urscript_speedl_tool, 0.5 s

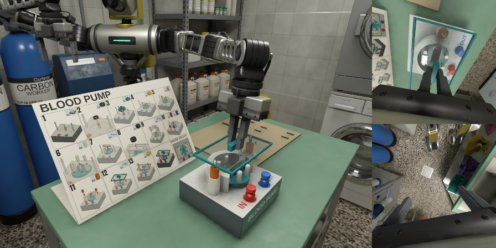R -461 126 879, 0 100 0, 99 0 -13, 110. L 125 268 504, -10 99 -10, 72 0 -69, 13. Base. Camera 440, 0 40 92, 100 -1 0

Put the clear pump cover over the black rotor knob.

speedl(in_tool([0.000, 0.000, 0.000, 0.00, 0.00, 0.00]), a=5) # right
rq_move(0) # right
speedl(in_tool([0.003, 0.001, 0.022, 0.00, 0.00, 0.00]), a=5) # left
rq_move(255) # left
set_base([0.000, 0.000, 0.000])
